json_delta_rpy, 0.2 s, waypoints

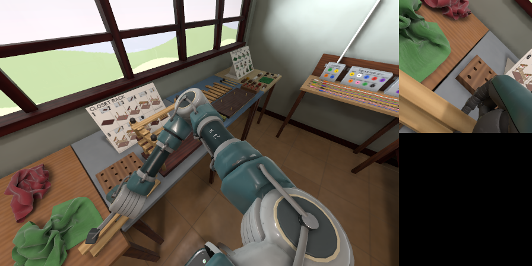R 453 40 88, 6 2 -100, 96 26 6, 14, tips 15 27 124, 15 67 125, 6 45 63, -10 42 56, -22 41 51. Base. Camera 114 -58 669, 53 -48 -70, -67 -74 0

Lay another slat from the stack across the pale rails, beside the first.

{"arm": {"position": {"x": 13.8, "y": 3.8, "z": 54.7}, "rotation": {"roll": 0.1, "pitch": -0.6, "yaw": -0.5}, "grip": 0.00, "thumb": {"thumb_x": 1.1, "thumb_y": 14.1, "thumb_z": -3.8}, "index": {"index_x": 1.9, "index_y": -13.7, "index_z": -3.8}, "middle": {"middle_x": 0.0, "middle_y": 0.1, "middle_z": 0.0}, "ring": {"ring_x": -0.8, "ring_y": 0.7, "ring_z": -0.8}, "little": {"little_x": 0.6, "little_y": -0.8, "little_z": 0.7}}, "base": {"forward": 0.0, "left": -0.2, "turn_left": 0.0}}
